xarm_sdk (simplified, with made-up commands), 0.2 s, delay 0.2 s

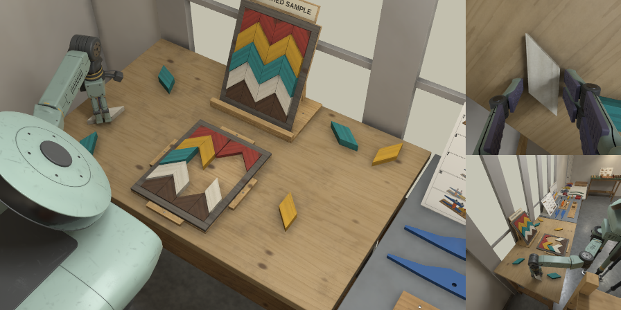R 665 491 882, 0 0 -100, -70 -71 0, 55. Base. Camera -202 -659 2177, 54 40 -74, 57 -82 -3
arm.set_servo_cartesian([664.7, 491.3, 881.6, -179.8, -0.2, -44.6])
arm.set_gripper_position(392)
base.move(0.0, 0.0, 0.0)

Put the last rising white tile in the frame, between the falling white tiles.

arm.set_servo_cartesian([664.7, 491.1, 881.6, -179.8, -0.2, -44.6])
arm.set_gripper_position(271)
base.move(0.1, 0.1, 0.0)
